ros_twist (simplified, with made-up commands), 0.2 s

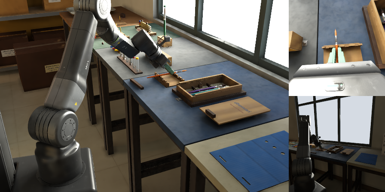R 591 450 37, 62 11 -77, 17 -98 0, 7. Base. Camera 158 -925 617, 19 88 -44, 97 -22 -2

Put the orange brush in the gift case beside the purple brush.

twist: {linear: {x: 0.028, y: -0.044, z: 0.097}, angular: {x: 0.00, y: 0.00, z: 0.00}}
gripper: {position: 0.000}
cmd_vel: {linear: {x: 0.000, y: 0.000}, angular: {z: 0.00}}
